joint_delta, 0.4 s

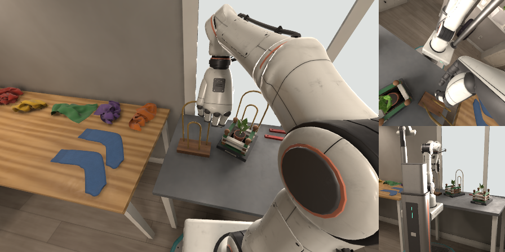R joints -11 0 91 -47 137 148, 453 64 306, 31 -7 -95, -94 11 -31, 6, tips 22 46 175, 23 85 177, 9 62 104, -14 57 93, -30 56 84. Torso joints 399. Base. Camera 22 160 689, 71 3 -70, 4 -100 0

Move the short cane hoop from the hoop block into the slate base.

R434583343455606502501t499499501i499503501m500500500r500500500l500500500
